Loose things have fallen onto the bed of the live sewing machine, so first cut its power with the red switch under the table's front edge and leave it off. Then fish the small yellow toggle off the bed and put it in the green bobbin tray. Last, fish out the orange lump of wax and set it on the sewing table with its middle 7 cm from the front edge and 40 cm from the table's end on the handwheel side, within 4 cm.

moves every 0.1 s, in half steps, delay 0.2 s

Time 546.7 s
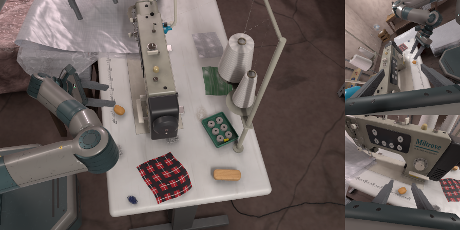C560 R451796439571564530539500408064e454732355 L442744491540560431410539482128e351754561

done
